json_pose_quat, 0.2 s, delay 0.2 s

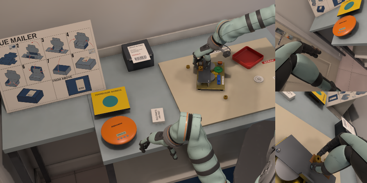R 424 -440 68, -2 0 -100, 96 28 -2, 9, tips 13 24 104, 12 55 106, 6 37 54. L 391 103 194, 0 0 -100, -100 0 0, 81, tips 13 10 103, 18 -89 104, 3 -89 105. Base. Camera 84 775 1222, 33 -62 -71, -92 -39 -8
{"right": {"position": [0.424, -0.440, 0.068], "rotation": [0.007, -0.600, -0.800, 0.005], "gripper": 0.009, "thumb": [0.013, 0.024, 0.104], "index": [0.012, 0.055, 0.106], "middle": [0.006, 0.037, 0.054]}, "left": {"position": [0.391, 0.103, 0.194], "rotation": [0.000, 0.707, -0.707, -0.001], "gripper": 0.081, "thumb": [0.013, 0.010, 0.103], "index": [0.018, -0.089, 0.104], "middle": [0.003, -0.089, 0.105]}, "base": [0.000, 0.000, 0.000]}

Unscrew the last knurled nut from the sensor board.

{"right": {"position": [0.425, -0.440, 0.068], "rotation": [0.003, -0.847, -0.532, -0.001], "middle": [0.006, 0.035, 0.057]}, "left": {"position": [0.391, 0.102, 0.194]}}
